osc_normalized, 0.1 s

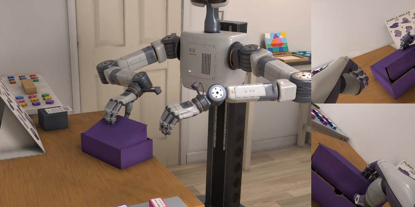R 612 -38 930, 44 6 -90, 89 11 45, 51, tips 15 17 124, 21 83 126, 4 82 125, -13 77 121, -28 80 109. L 600 193 960, 30 -42 -86, -87 24 -42, 0, tips 14 -43 124, 21 -53 126, 4 -51 125, -12 -51 122, -28 -53 109. Base. Camera 1713 1162 1493, -71 -64 -28, -67 74 0

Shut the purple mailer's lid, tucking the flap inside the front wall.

[-0.026, -0.009, 0.000, 0.001, 0.077, 0.001, -0.06, 0.000, -0.017, 0.000, 0.000, 0.017, 0.000, -0.001, 0.012, 0.006, 0.000, 0.011, 0.000, 0.000, 0.000, 0.000, 0.012, 0.018, 0.009, 0.061, 0.008, -0.079, 1.00, 0.000, 0.000, 0.000, 0.000, 0.000, 0.000, 0.000, 0.000, 0.000, 0.000, 0.000, 0.000, 0.000, 0.000, 0.000, 0.000, 0.000, 0.000]
